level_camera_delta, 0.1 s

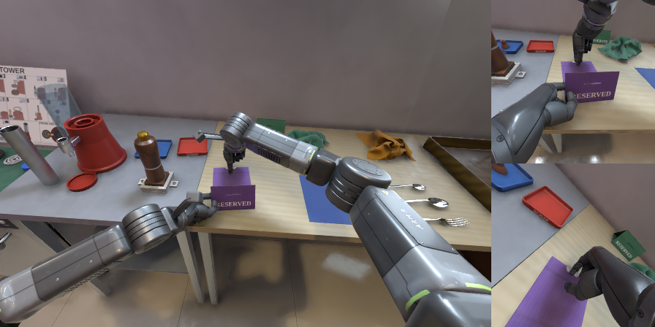R -31 480 538, 1 99 -11, -10 11 99, 7, tips 14 31 125, 15 62 125, 7 44 74, -10 40 66, -21 39 60. L -57 496 339, 64 76 10, 22 -6 -97, 0, tips 33 -78 94, 29 -110 121, 5 -40 64, -10 -37 59, -22 -38 54. Base. Camera 1280, 3 65 76, 100 -5 0

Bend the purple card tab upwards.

R483483503492500499509t501494500i499507500m499500500l500500500 L500508499496500500500t500499501i495502501m500500500r500500500l500500500
